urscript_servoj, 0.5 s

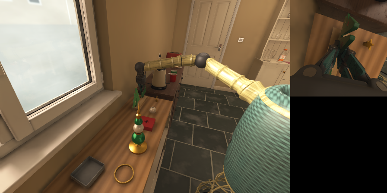R joints 107 29 63 71 96 84 110, 945 -254 129, 8 -27 -96, -95 -31 1, 5. Torso joints 524. Camera 264 637 665, 51 -71 -48, -80 -60 4
servoj([1.8737, 0.5037, 1.0993, 1.2348, 1.6690, 1.4687, 1.9247])
rq_move(243)
set_torso([0.524])

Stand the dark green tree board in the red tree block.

servoj([1.9114, 0.5014, 1.1077, 1.2287, 1.6901, 1.5061, 1.9095])
rq_move(254)
